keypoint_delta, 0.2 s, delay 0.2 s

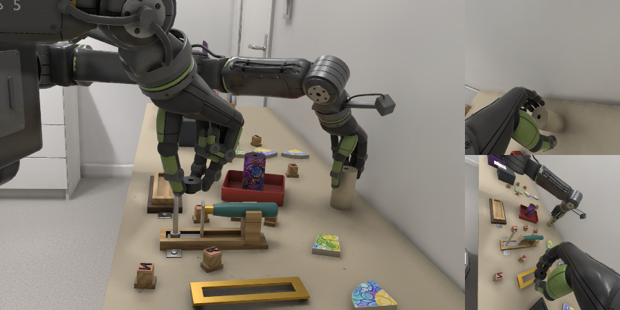R -38 191 496, 0 100 1, 61 0 79, 19, tips 16 30 123, 23 63 125, 6 64 125, -10 43 56, -22 42 51. L 242 293 833, -1 100 1, -65 0 -76, 64, tips 15 -7 125, 21 -86 126, 4 -86 125, -12 -87 122, -27 -88 110. Base. Camera 358, 2 30 95, 100 -6 0

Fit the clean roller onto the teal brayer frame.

R500500500510500512491500487t501518495i499491497m500489495r500500500l501500500 L502499500526500531473500469t500482500i500516500m500516500r500517500l500512500 B500500500
